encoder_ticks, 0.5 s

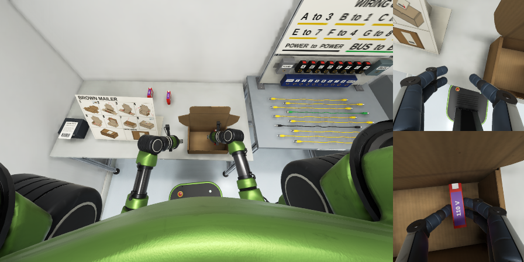R joints -4 -18 109 33 -68 86, 437 -160 827, 37 -13 -92, -12 -99 9, 17, tips 0 -18 145, 12 15 146, -12 15 146. L joints -16 -22 129 27 -77 101, 389 110 922, 37 11 -92, 4 -99 -10, 40, tips 0 29 145, 12 -28 146, -12 -28 147. Torso joints 695. Base. Camera 92 -5 1678, 42 -4 -91, -8 -100 0
1999,1849,3289,2427,1276,3022,17,0,-18,145,12,15,146,-12,15,146,1862,1794,3512,2357,1169,3193,40,0,29,145,12,-28,146,-12,-28,147,695,0,0,2048

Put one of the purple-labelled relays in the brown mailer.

1999,1850,3287,2427,1276,3022,25,0,-24,145,12,20,147,-12,20,146,1862,1794,3512,2357,1169,3193,40,0,29,145,12,-28,146,-12,-29,147,695,0,0,2048
